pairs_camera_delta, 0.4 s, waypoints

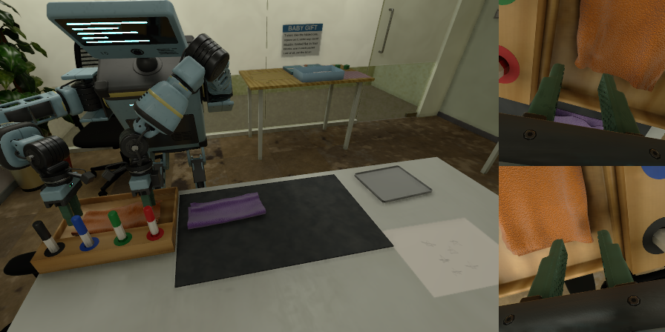R -512 150 736, 3 89 45, 18 43 -88, 33. L -303 124 770, 4 89 45, -20 -43 88, 36. Base. Camera 1351, -2 -83 -55

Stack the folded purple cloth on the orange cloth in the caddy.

R: position x=+59 y=-39 z=+6 rotation rx=+0.0 ry=+0.0 rz=+0.1 grip=+11 | L: position x=+61 y=-40 z=+12 rotation rx=+0.1 ry=+0.0 rz=+0.0 grip=+8 | base forward=+0 left=+0 turn_left=+0.0
